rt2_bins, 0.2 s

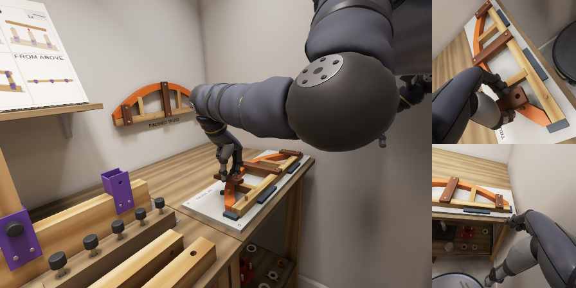R 267 37 131, -16 34 -93, 86 51 4, 96, tips 15 -12 123, 21 106 124, 4 106 125, -13 107 122, -28 104 102. L 155 458 82, -15 12 -98, -81 56 20, 28, tips 15 -24 125, 24 -66 126, 7 -67 125, -10 -41 57, -22 -41 51. Camera -374 466 327, 96 4 -28, 2 -100 -7

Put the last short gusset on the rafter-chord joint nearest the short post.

0 128 128 128 128 128 128 0 128 128 128 128 128 128 128 128 128 128 128 128 128 128 128 108 115 123 129 132 121 221 128 128 128 128 128 128 128 128 128 128 128 128 128 128 128
